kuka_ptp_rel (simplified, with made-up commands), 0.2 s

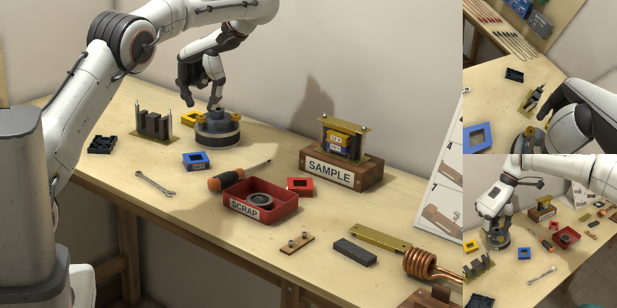R joints 42 44 53 4 105 -132, 638 -337 115, 1 0 -100, 60 80 1, 21, tips 21 37 176, 21 97 178, 9 62 105, -14 57 94, -30 55 84. Torso joints 371. Base. Camera -1066 -263 799, 90 -8 -43, -8 -100 1

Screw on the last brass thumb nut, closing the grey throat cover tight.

PTP_REL {A1 -0.06, A2 0.25, A3 1.01, A4 0.71, A5 -1.42, A6 -0.04}
GRIP(18.9)
SET_thumb({thumb_x 0.6, thumb_y -0.1, thumb_z 1.0})
SET_index({index_x 0.0, index_y -0.1, index_z 0.0})
